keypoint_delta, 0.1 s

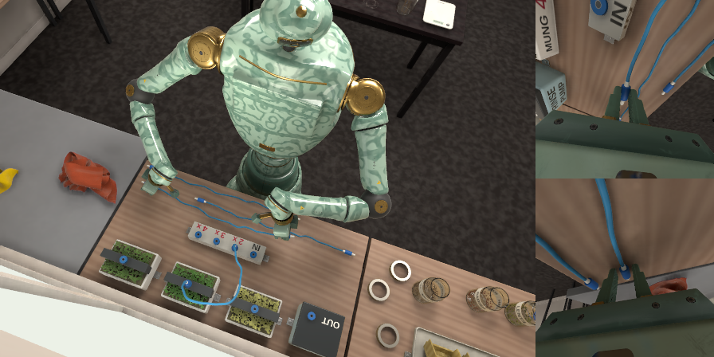R -376 1208 538, -47 87 18, -38 -1 -93, 26. L 144 1111 319, 20 96 -19, 18 15 97, 14. Base. Camera 1226, 6 90 43, 100 -7 0

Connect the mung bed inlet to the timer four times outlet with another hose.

R499502501499501500499501500 L500500500498498486503502514
